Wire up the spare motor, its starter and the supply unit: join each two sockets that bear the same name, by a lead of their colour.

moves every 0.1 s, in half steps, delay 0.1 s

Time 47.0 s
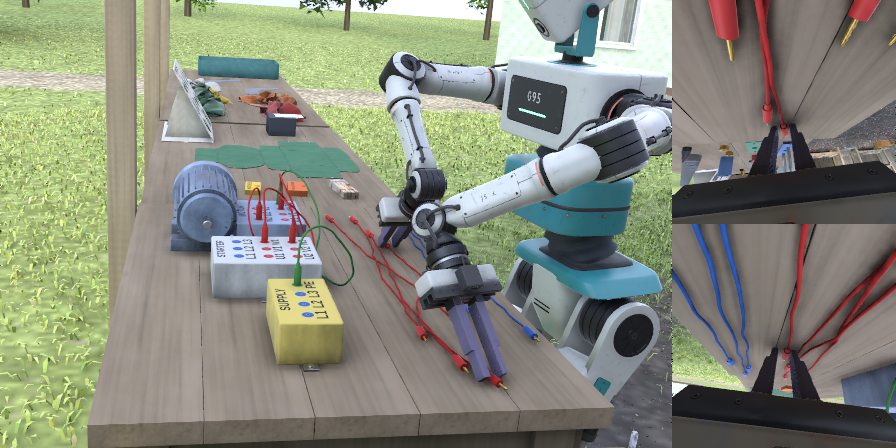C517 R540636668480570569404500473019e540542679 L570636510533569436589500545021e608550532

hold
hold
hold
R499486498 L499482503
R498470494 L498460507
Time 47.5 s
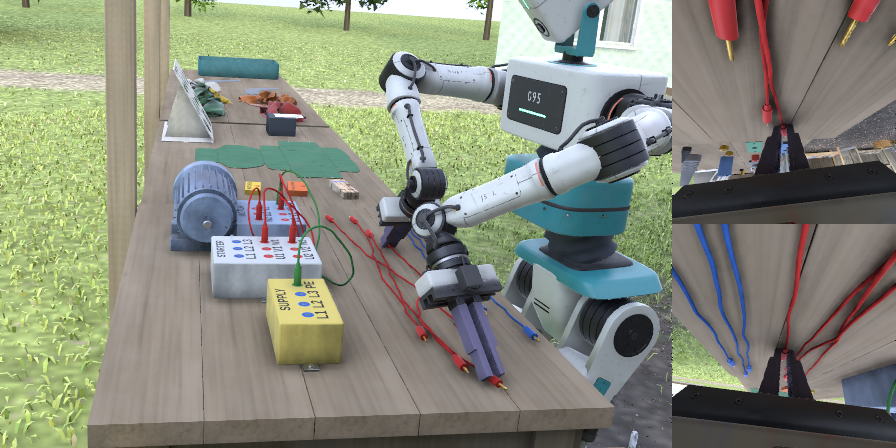C517 R540636668480570569404500473011e540542680 L570636511533569436589500545012e609550532

R500454494498502501500 L497440510503498503500
R504446492496504501500 L498428511504496505500
R503436490488508502500 L496416514508494512500e531458487
R500428489480510503500 L492408520514490516500e540454486
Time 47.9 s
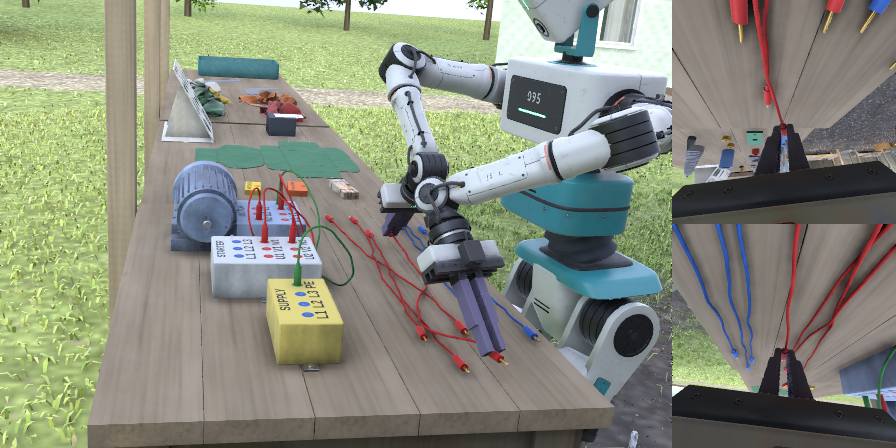C517 R540626667481572567403498474011e540534684 L569622513531572438588502547012e614542529

R494418489470514506500 L480402533519486523500e533452492
R485412488463520509500e502422589 L464402549523482530500
R467412491458522508500 L447414566527482533500
R451416494456522507500 L431432580527482535500
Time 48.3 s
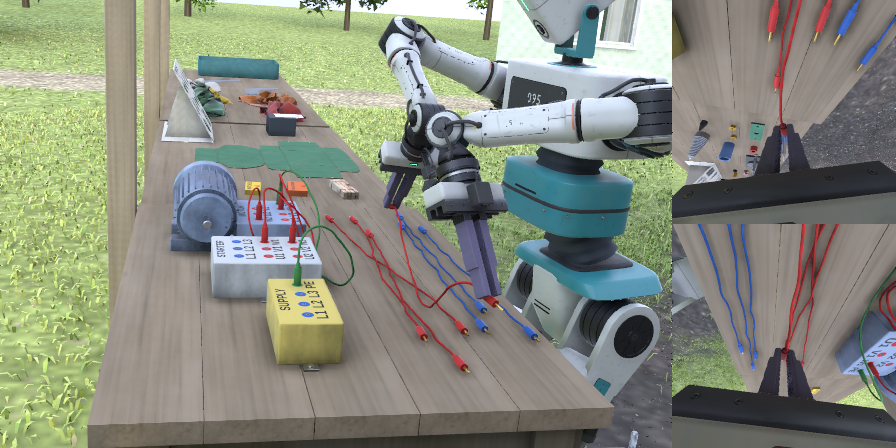C517 R538607664484585549401488488011e540518702 L564601521521586454581511557012e620533528

R431430497454522508500 L417454589527480535500
R415444500455522510500 L409470596527480535500
R404460504455522510500e511504602 L405480597528480537500e470494517
R398472506455522510500e513514595 L405484597529480539500e474496516
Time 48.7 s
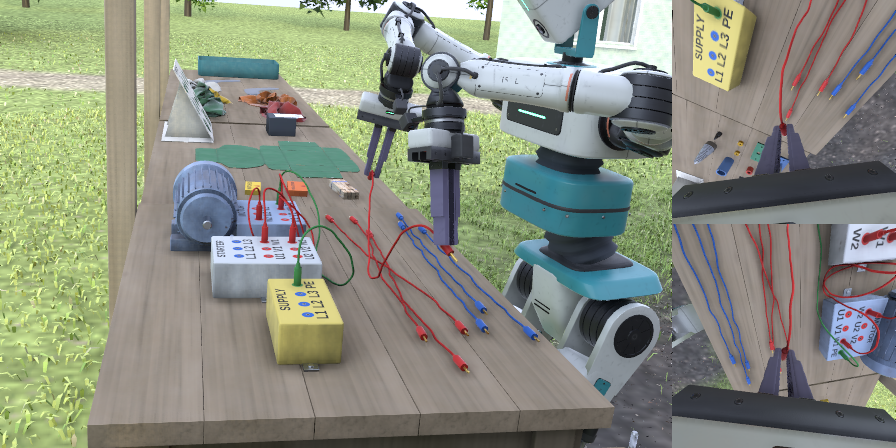C517 R522593664484597520402481510011e542516726 L546592541502597474568517571012e613531532

R396478507453524510500 L406482599529482539500e477502512
R396480507453524512500 L406484599529482539500e475506513
R396480507453522512500 L404484600530480538500e477510512
R396480507453522510500 L406484599530480538500e475512513
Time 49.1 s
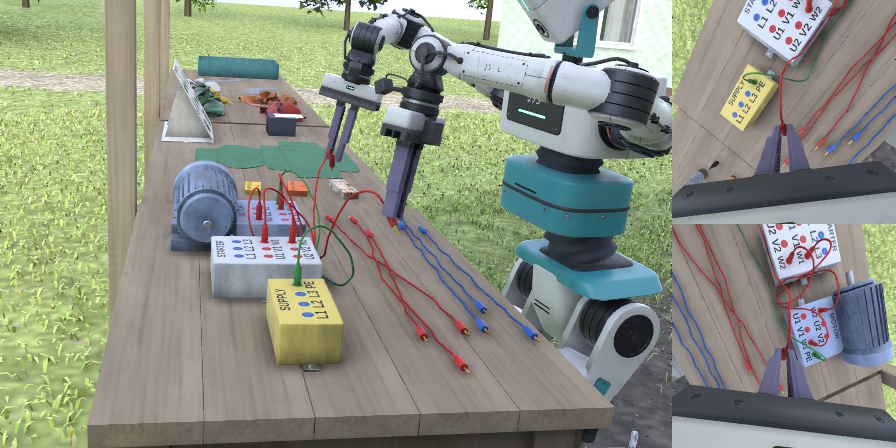C517 R500588666477597489408482534011e545523744 L525588563477597494552517584012e607531535

R395484508453522510500 L405484597529482539500e473516514
R396494507453522512500 L405486597529482539500e472516516
R403514507455522512500 L407498597529482539500
R411534506457522509500 L412514593526482537500
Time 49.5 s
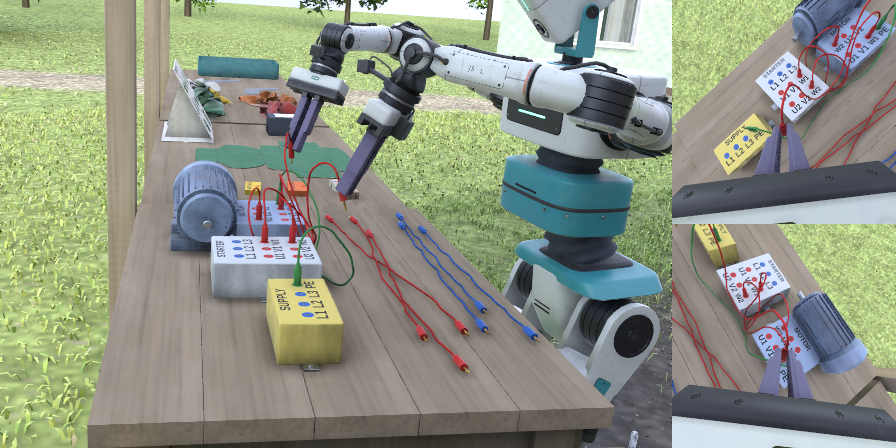C517 R477586667466586462416490553011e547532753 L505584585451587509535509593012e600535540

R434554504465518508500 L427540575521486531500
R459566504475512507500 L447562555517490524500
R480566498487506505500 L469574532512494515500e486544507
R493560498494504502500 L486576515505496509500
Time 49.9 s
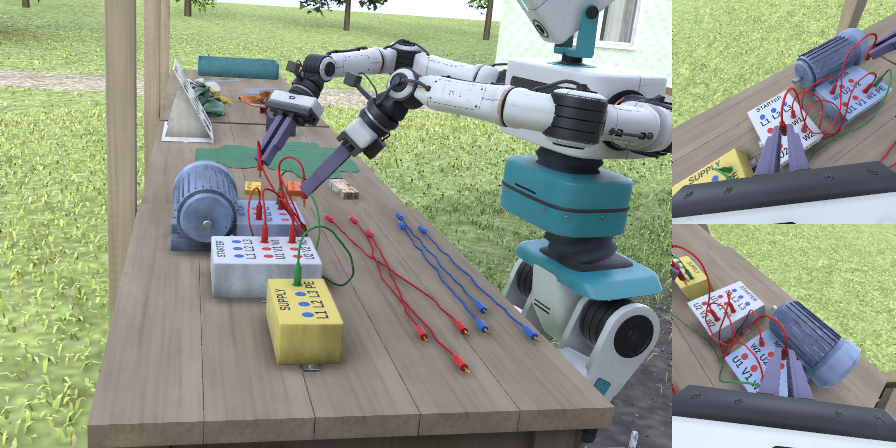C517 R464598669456573448423500564011e547542757 L491594600434574516524500597012e594544543

R499550498 L495568504
R502542499e497510497 L500556500
R502530499e496504495 L501540497
R502520499e496502495 L502528499
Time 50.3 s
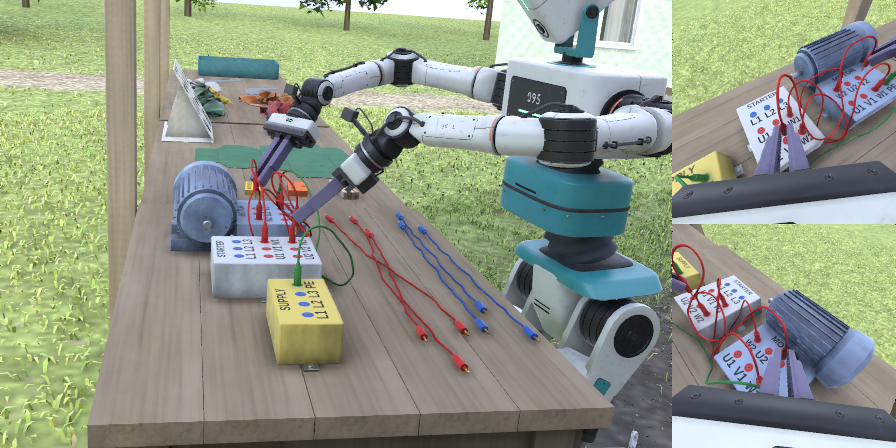C517 R464608669455572447424500565011e547545756 L490607601432572516523500597012e594550544

R502510499
R500502500 L500504500
hold
hold
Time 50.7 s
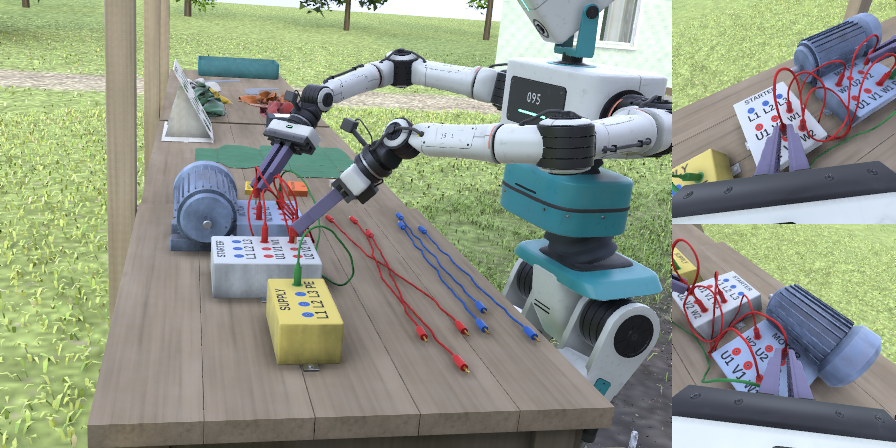C517 R464610669455572447424500565011e546545756 L490610601432572516523500597012e594551544

R502504499498500501500 L501506502501500502500
R504508499497500503500 L501510502
R502510499 L501512502501500502500
R502512499498500501500 L500510500
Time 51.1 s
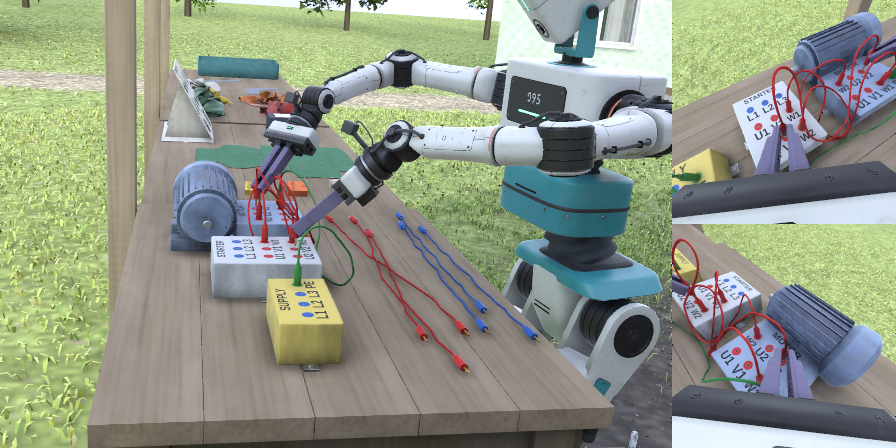C517 R464611669454571446424500565011e547546757 L490612601432571516523500597012e594553543

R500512500 L500512500
R500512500 L500512500
R500514500 L500514500
R500514500 L500514500
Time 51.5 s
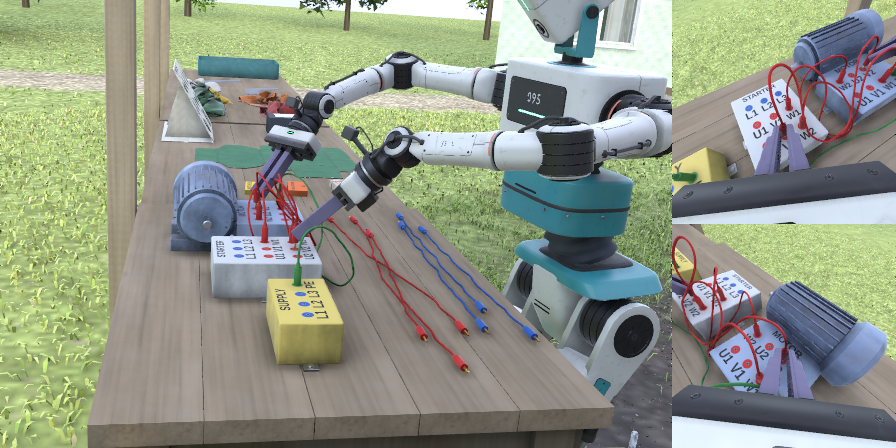C517 R464613669454570446424500565011e547547756 L490613601431571516523500597012e594554544

R500514500 L500514500
hold
hold
R502524499 L503524501
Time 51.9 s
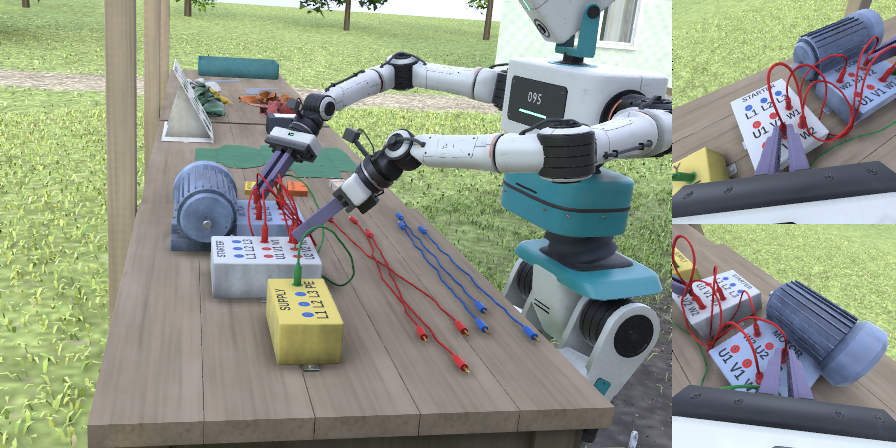C517 R464614669454570446424500565011e547547757 L490614601431570516523500597012e594555543

R502536499 L503536501
R504542501 L504542501
R507546502 L507546502
R507554502 L507554502e496512506
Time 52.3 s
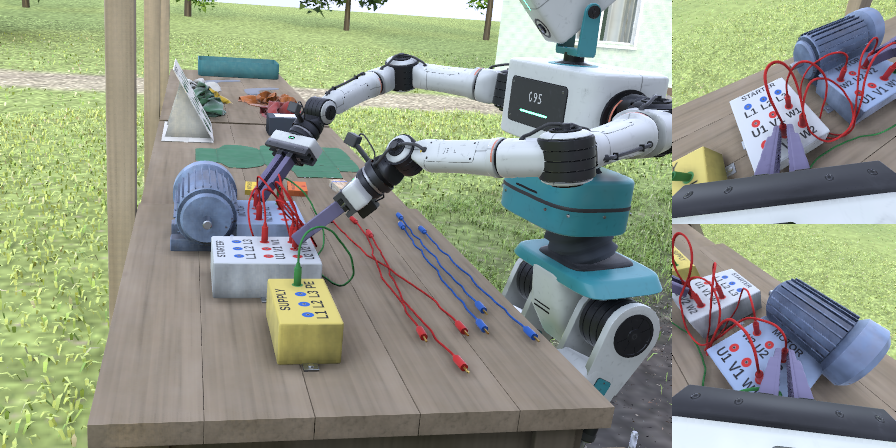C517 R465615669452568445424499565011e547549757 L490616601429568516523501597012e595557543

R509560501 L509560501
R509558501 L509556501
R510550503 L509548501
R507538502 L507536502
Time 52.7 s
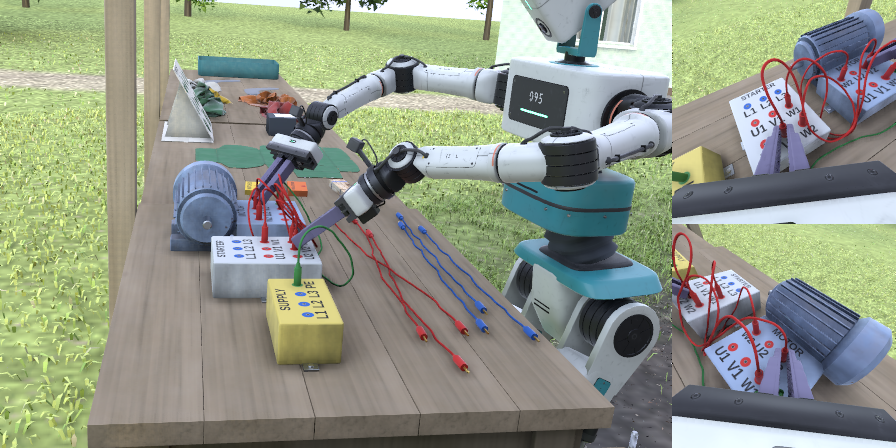C517 R464617668451567444425499566011e547549757 L490617601427567516523501597012e595558543

R505524502 L506522500
R503510501 L504508501
R503496501 L502494499
R502494499 L502492499
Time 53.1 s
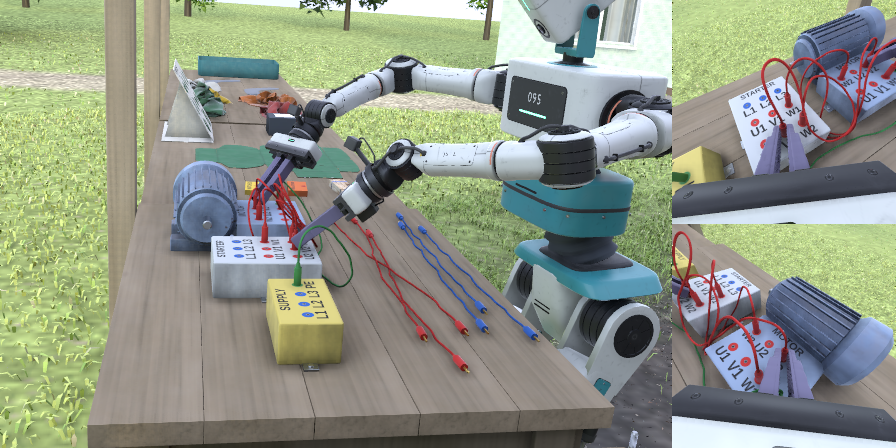C517 R464617668453570445424500565012e547549756 L490617601430570516523500597012e594556544

hold
hold
hold
hold
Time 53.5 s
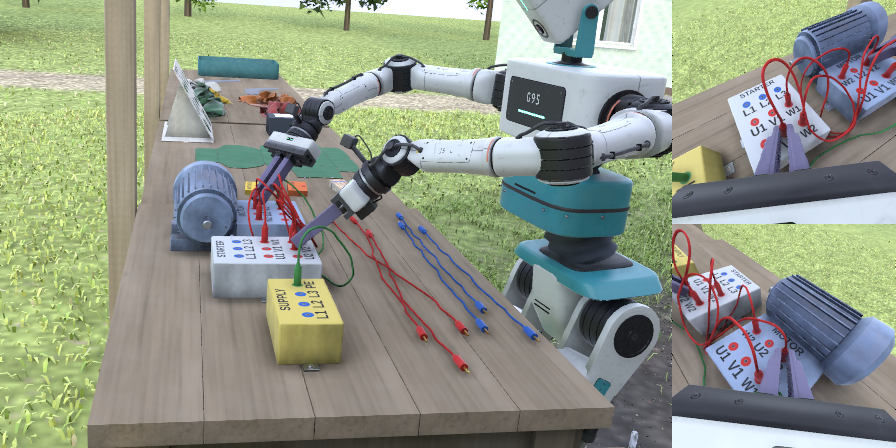C517 R464617669454571446424500565011e547548756 L490617601432571516523500597012e594555544

R502496499500500500511 L503494501500500500511
R502498499 L503496501
hold
R502500499 L503498501
hold
R504498505 L502494499
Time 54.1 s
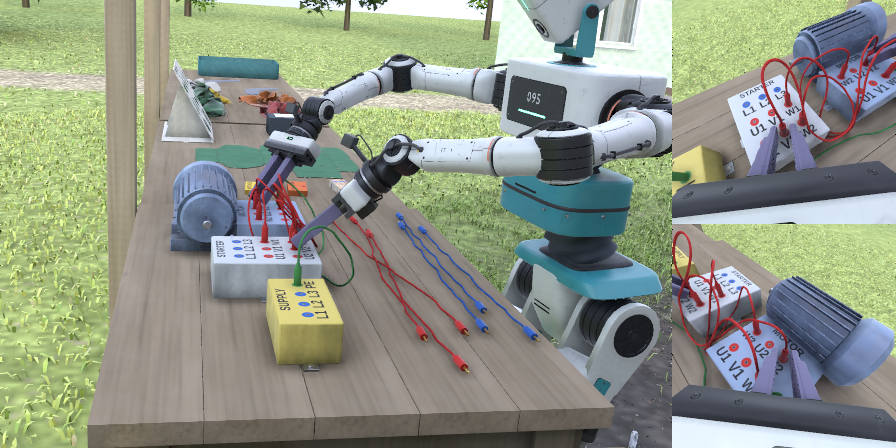C517 R465616668454571446424500565022e546548756 L490617601432571516523500597023e594555544

R509486514e512488515 L513482495
R519468523e520482527 L527466493
R528454530502498499500e527484535 L541452490497500499500
R530446538506496498500e529480534 L545444490494504496500
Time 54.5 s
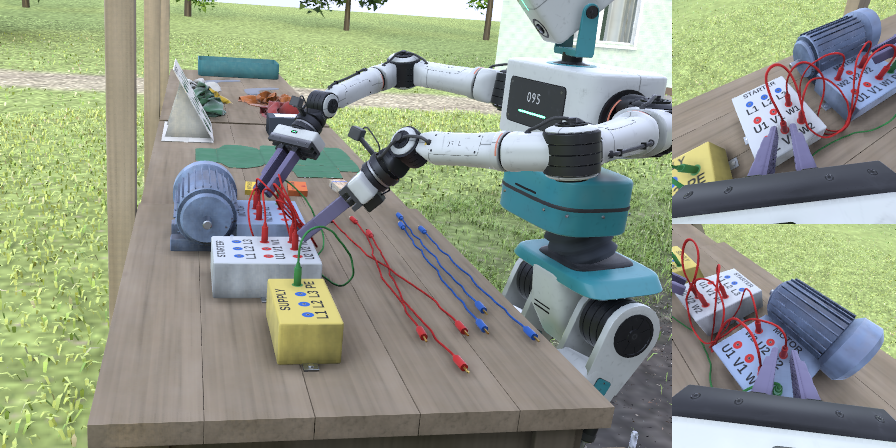C517 R468610673454571446424500565022e550545761 L495610600432571516523500597023e598552540

R532438537520490495500 L545438490485512486500
R534434535535482492500 L547434488474520475500
R537440533545478490500 L549440483465526468500
R546454533549478489500 L551456476462530465500e486432526
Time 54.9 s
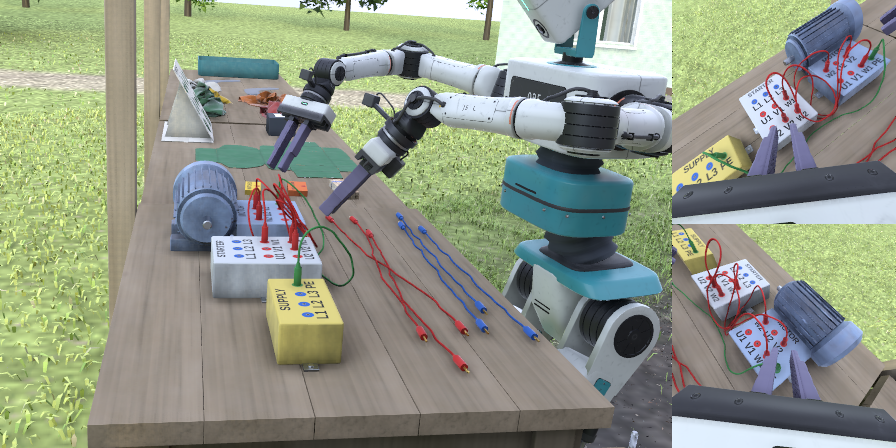C517 R476596681463583459417490555022e552538762 L506596597445583510536513592023e599539540

R555476529551478488500 L554476468461530463500
R565496528553476488500 L557492458461528463500
R568510525553476488500e482464460 L556508455461528463500
R567516523551476488500e483462457 L553516453462528465500
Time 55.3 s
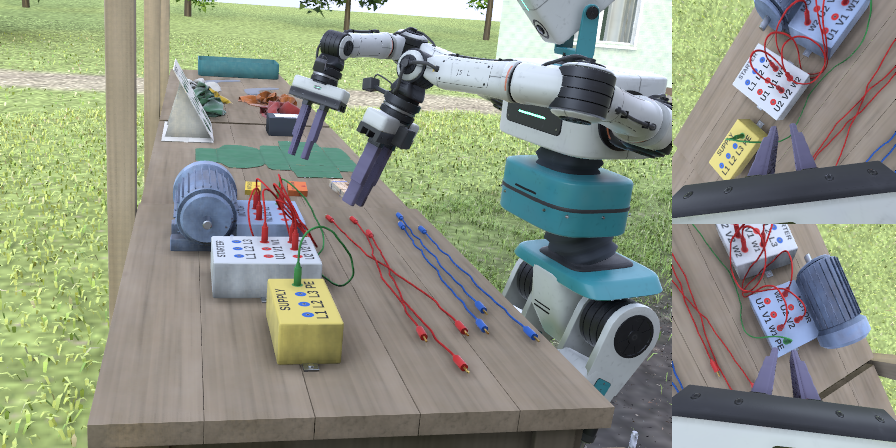C517 R491594687477597492407481531022e549530756 L519594587473596491563525573023e596530545

R567522523551478488500 L553522452462528465500
R567526521551478488500 L553524452462528465500
R567526521549476489500 L552526454462528465500
R567528521549476489500 L549526453462528465500
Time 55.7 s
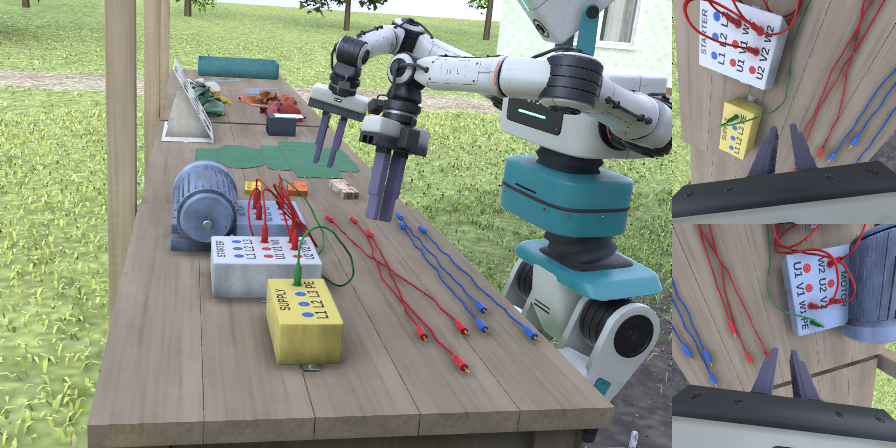C517 R504599691483596521402481510022e545525745 L529599578491595471581524553023e593528550

R566530519549478489500 L549528453462528465500
R564532518549478489500e475492424 L548532455462528465500e478500529
R561538521551478488500e475500418 L546538456462528465500
R556544520548478487500e476514413 L543542459463528467500
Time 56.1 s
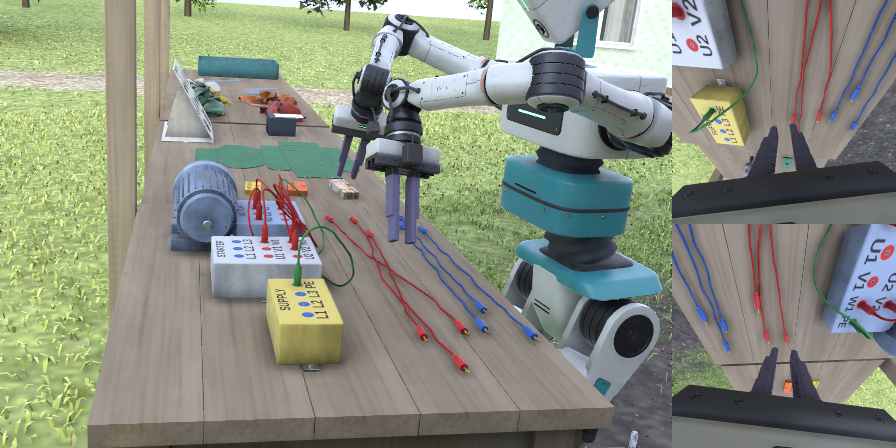C517 R517606696484583553401489487022e539523729 L540606568506583445595513528023e588528555

R547554517541482490500 L536552464468524471500
R535560515531486493500 L528558471476518479500
R521558512518492496500 L517556481485510488500
R509550507506498498500 L509550490494504496500
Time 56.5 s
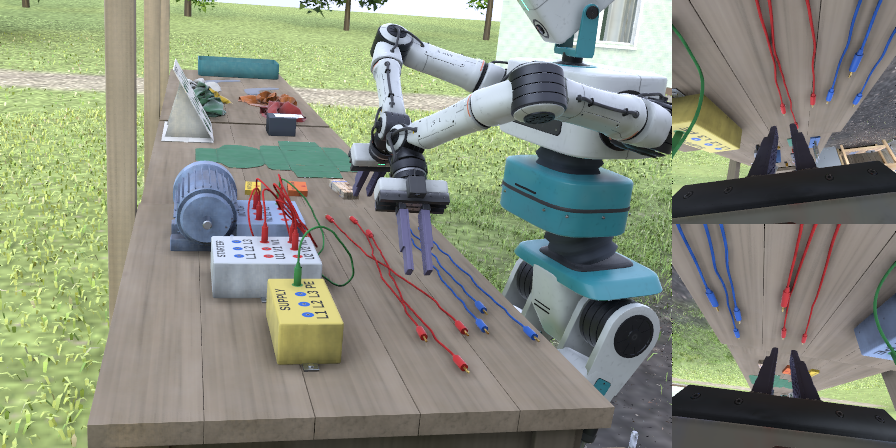C517 R525618699482569570403500475022e535531715 L546618561509570429599500514023e583536559

R501538504 L502538495
R501528502 L501526496
R500514500 L500514500
hold
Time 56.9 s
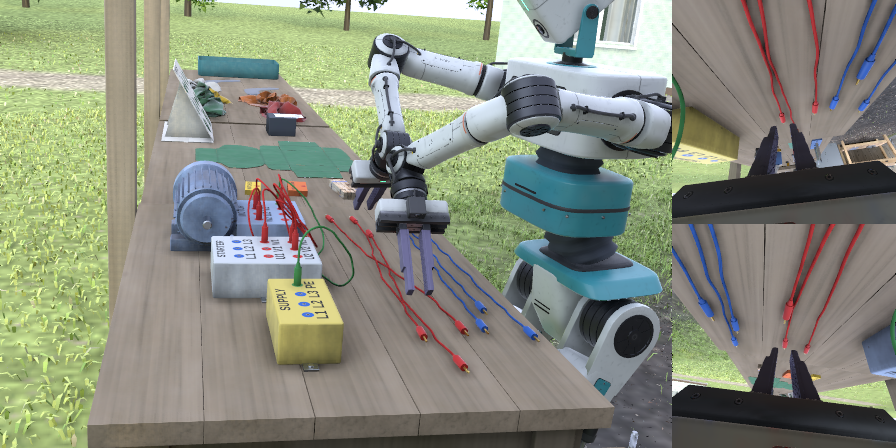C517 R526624699482569570403500475022e534535714 L546624560509569428599500513023e583539560

hold
L500500500
R499504504500498500500 L499504496
R493520522500494500500 L495522480
R485538541500490500500 L495540462501498497500
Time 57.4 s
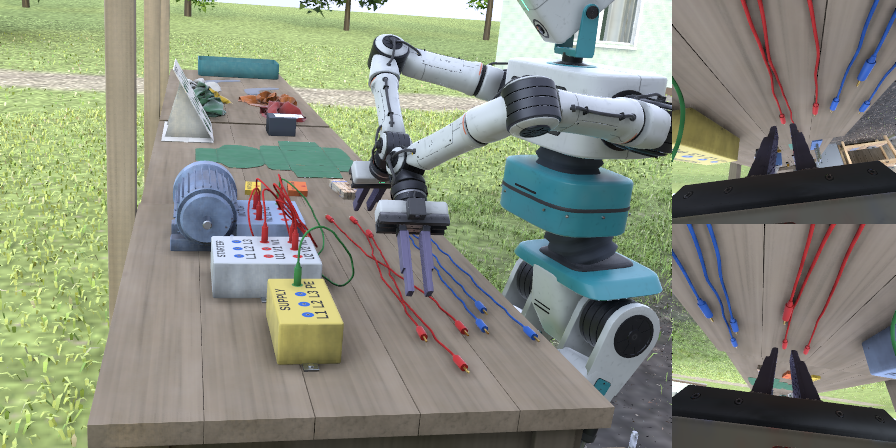C517 R525625700481569569404500474022e534536716 L546625560509569429599500513023e583541559

R481544554e500510536 L499546449
R483542553 L505542447
R491528533 L504528463
R496514514 L498514484
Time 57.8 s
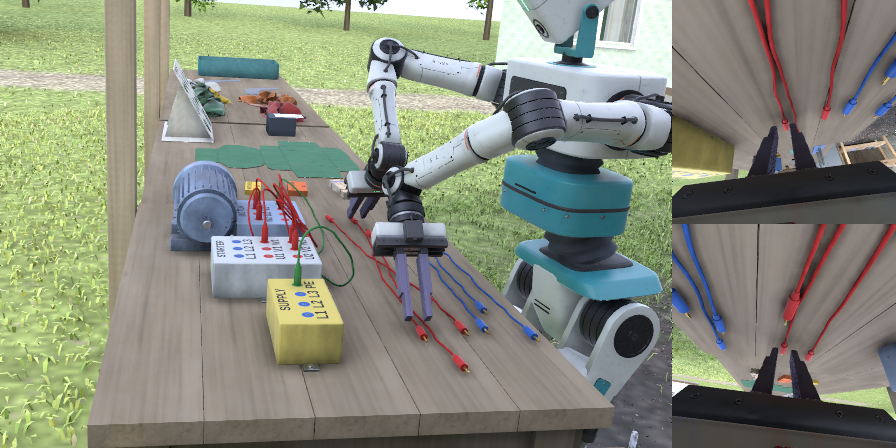C517 R522634711479569569405500470022e534539722 L546634549511570429599499514023e585545555

R497510503 L497512497e496502506
R500512500e498516507 L498514501
R500510500
R500504500
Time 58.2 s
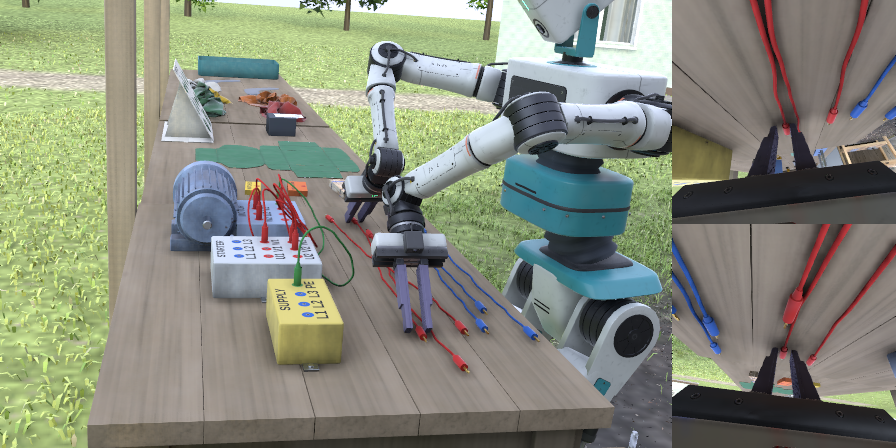C517 R522636712479569569405500470022e534541723 L545636548511569429599499514023e584546556

hold
R500502500498498501478 L500502500500500500477
hold
hold
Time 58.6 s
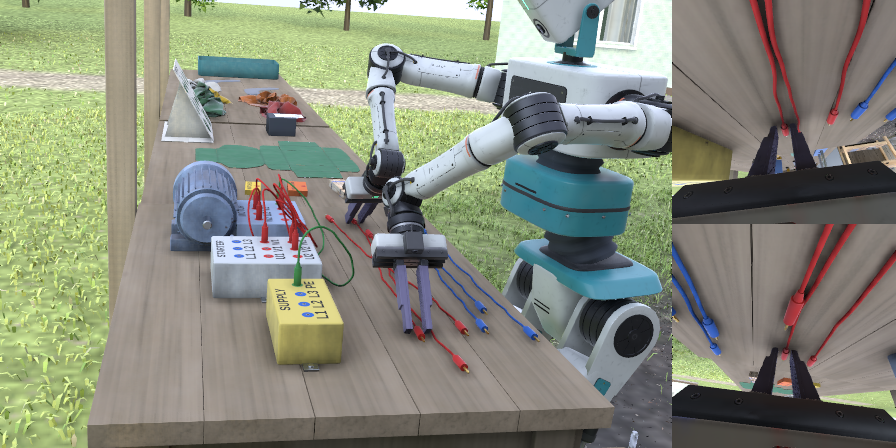C517 R522636712478569568405500469022e534541723 L545636548510569429599500514023e584546556

R497502499500500500500
hold
hold
hold
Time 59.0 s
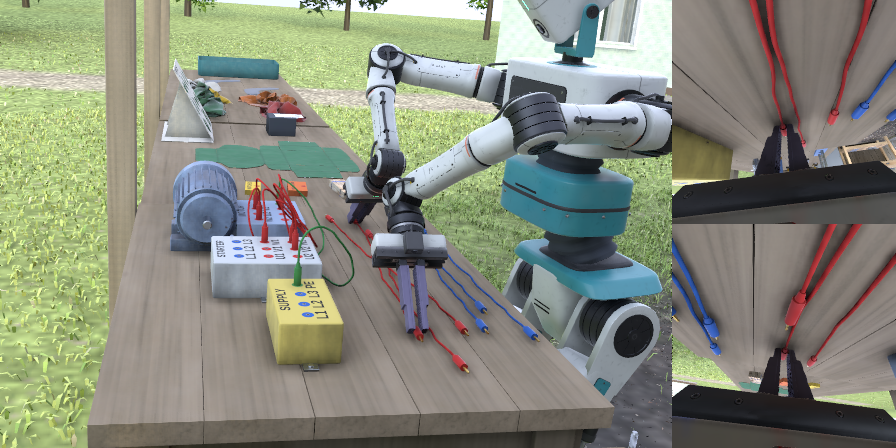C517 R522636712478569569405500469011e534541723 L545636548510569429599500514011e584546556

hold
R498486494 L502484506
R500468489 L500462513502498499500
R502450487494504502500 L495442517506496504500
R502442482489508504500 L494432519509494507500
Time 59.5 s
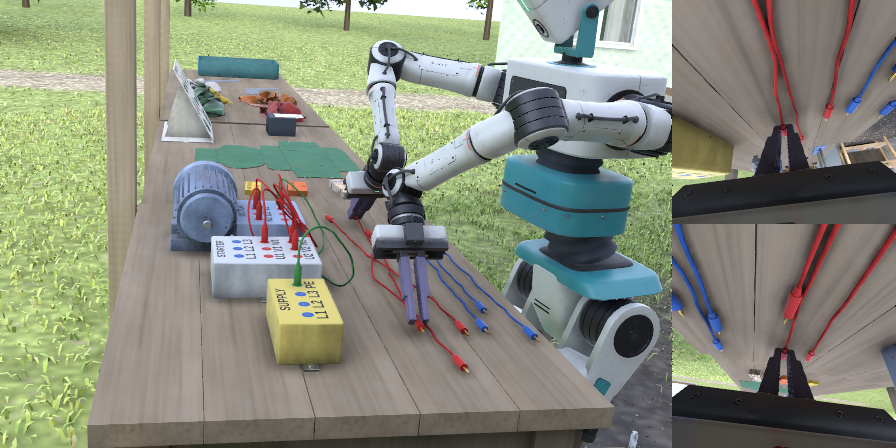C517 R522630710478570567405499470011e535537724 L545629551510571430599501515011e585541555

R498434477477514506500 L486424526517488513500
R494428472467522509500 L478420533528484520500e531450474
R486428467460528514500 L465422540535480526500e534452475
R479430459457528515500 L454426544537478527500
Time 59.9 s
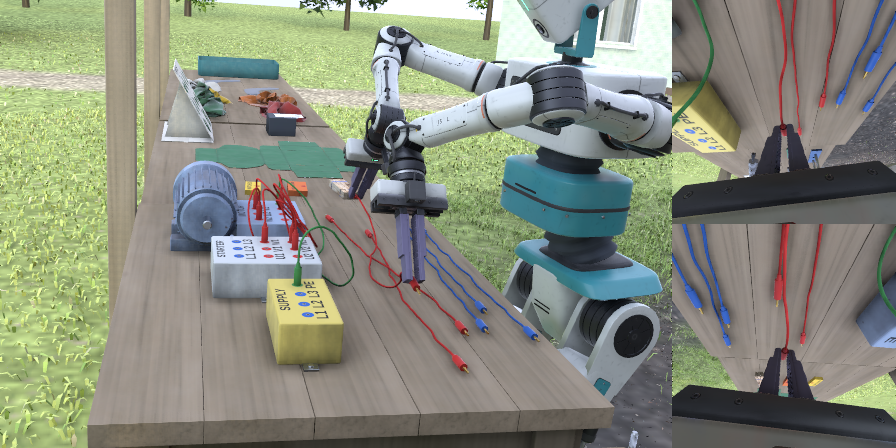C517 R520613703481585550402484490011e540528736 L539610559505586449595512530011e591531549

R471436455454528514500e530474555 L440436547537478527500
R464440451454530514500 L432446547537478527500
R457448450455530516500 L424458548538478529500
R452454447455530516500 L419466548538478529500
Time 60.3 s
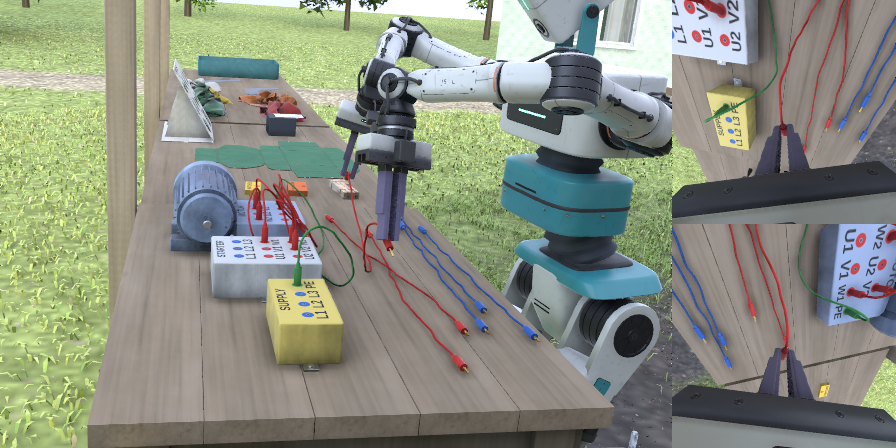C517 R513602693480594526404475515011e546525747 L526600568495596473586518547011e594528548

R448460444453528517500 L419470548538478529500
R446464445453528517500 L417470548538478529500
R445468445453530517500e512508521 L417470548536478530500e494510502
R444468444453530517500e509506518 L418470550536478530500e495510504
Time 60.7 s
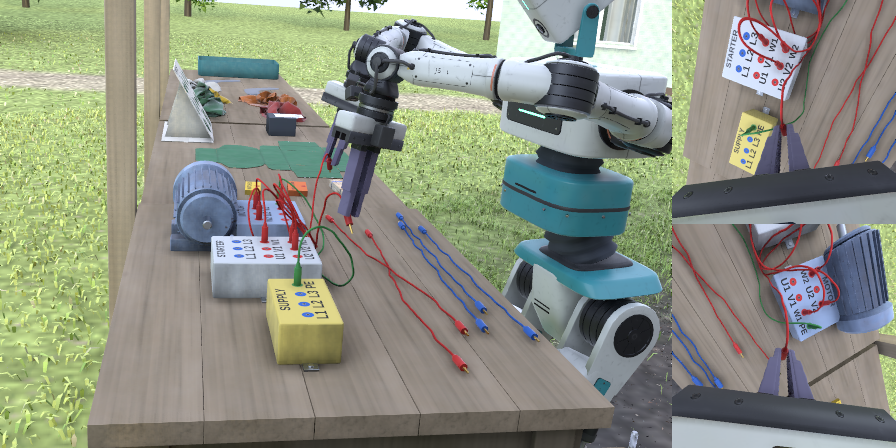C517 R501594681470595498414474545011e548526753 L508593579477597498573519566011e592531549

R444470444453528517500 L418470550538480529500e494516502
R444474444453528517500 L417474548538480529500e494524500
R441490442455528516500 L416484549538478529500e494530500
R441504442455528516500 L417496548538478529500e492536501
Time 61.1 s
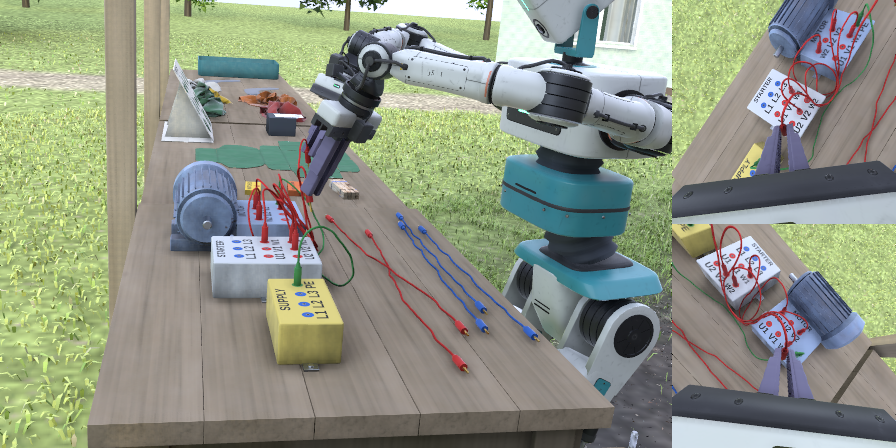C517 R488589669456586475430485570011e549529755 L490588590456588519557511581011e590536550

R451534452457526515500 L426526543535480528500e491546499
R465556466462522513500 L439552537530482525500e494558496
R482566479475514509500 L462568524521488518500e496554495
R494564489489508504500 L483570512512494511500e500548494
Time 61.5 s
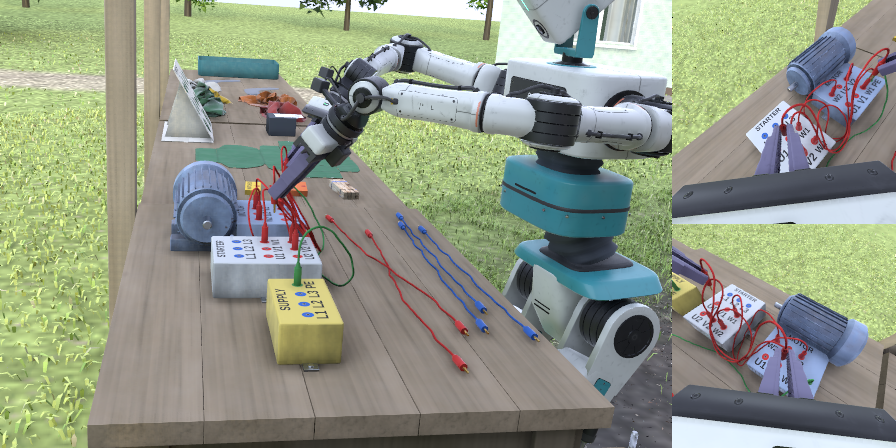C517 R480598661443573462443499582011e547538755 L477597598439573530545500589011e588546550

R501556496 L495566504e502538499
R502546499498500501500 L501556502
R501534502 L501540502
R501524502 L503526501
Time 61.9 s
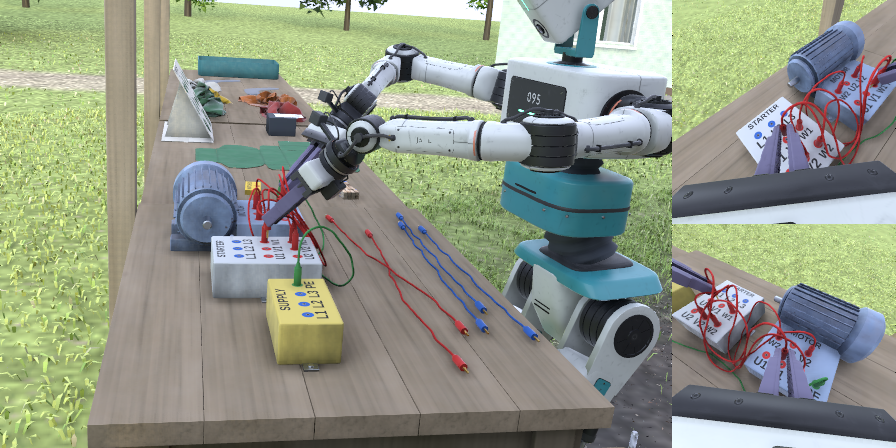C517 R480609661442571461444501583011e546542755 L476608598437571531544499590011e588553550

L502514499
R500504500
hold
hold
hold
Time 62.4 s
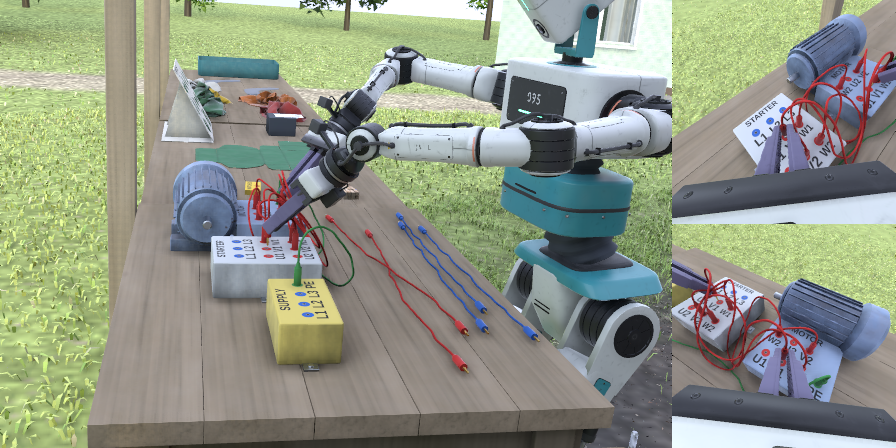C517 R480610661442572461444501583011e546543755 L477610598438572531544500590011e588554550

R501504502 L498502501
R503508501501500502500 L499506503501498502500
R501510502 L499508503
R500510500 L500510500
R500512500 L499512498
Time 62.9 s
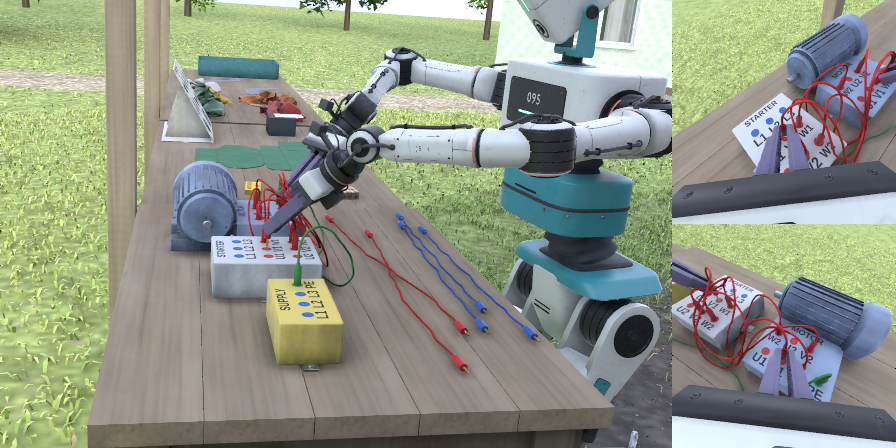C517 R480612661442571461444500583011e546544755 L476611598437571531544500590011e588555550

R500514500 L500514500
R500514500 L500514500
R501514502 L500514500
hold
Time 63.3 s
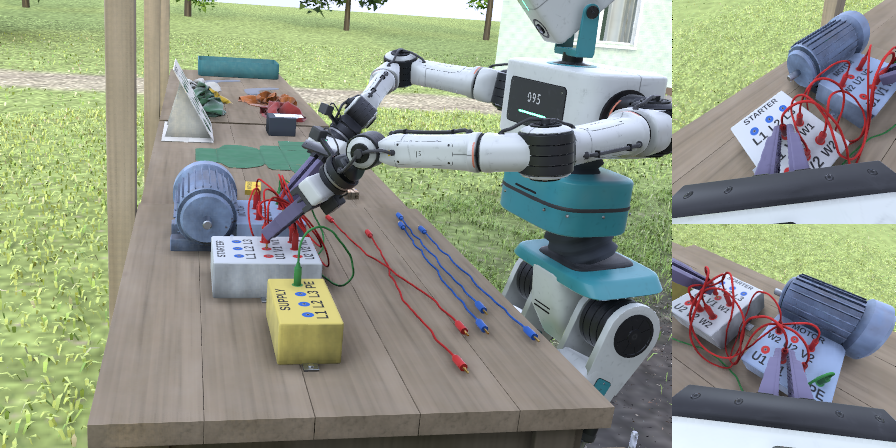C517 R480614661441571461444500583011e546545755 L476614598436570531543500590011e588556550

hold
R500512500
hold
R500514500 L501510502
R501522502 L503520501
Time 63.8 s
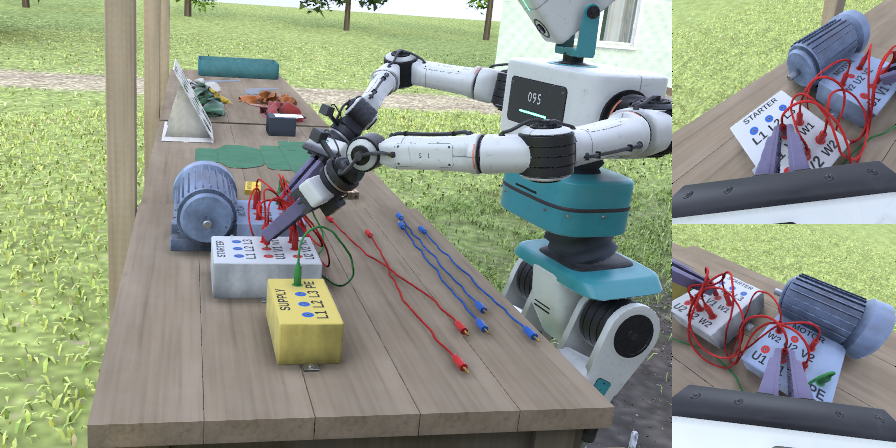C517 R480614661441571461444500583011e546546755 L476614598436571531543500590011e588556550

R503528501 L503530501
R504536501 L505536502
R505546502 L505544502
R505552502e495510493 L507552502
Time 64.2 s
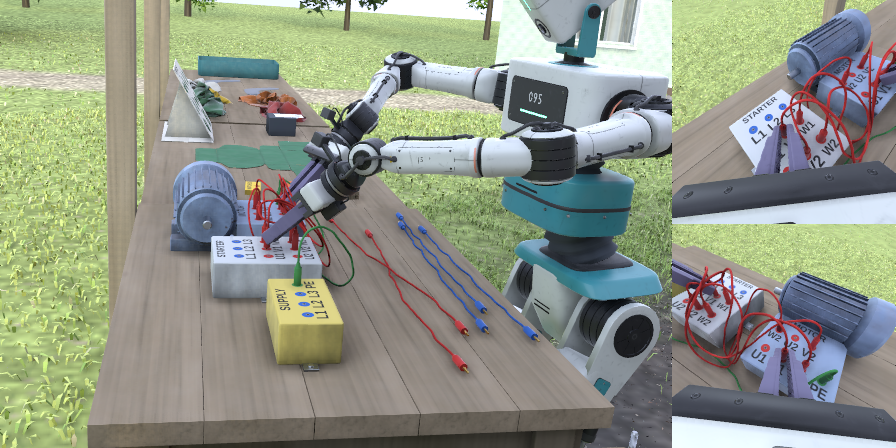C517 R480617661439569460444499583012e546548755 L476616598434569531543501590011e589558550

R508550504e493508492 L509552501
R508550504e494508489 L509552501
Re495506491 L509550501
R506536504 L507538502
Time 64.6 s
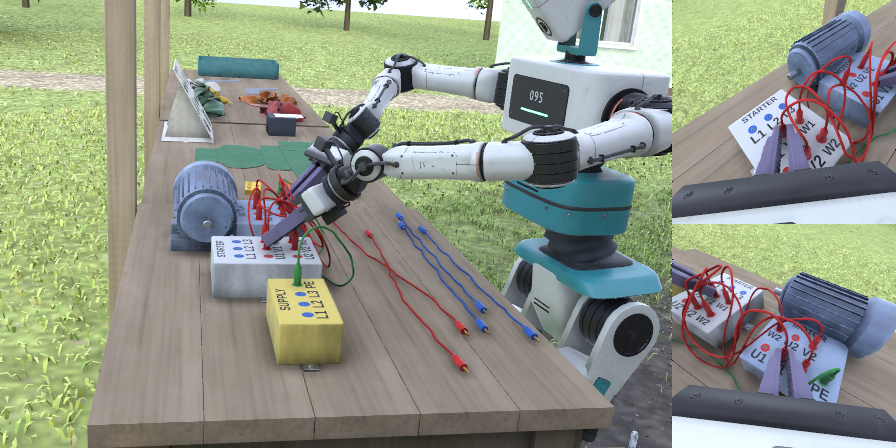C517 R480617661438567459444499583012e546549755 L476616598433567531543501590011e589559550

R506522504 L504524501
R503508503 L503508501
R501496502 L502496499
R501492502 L502494499
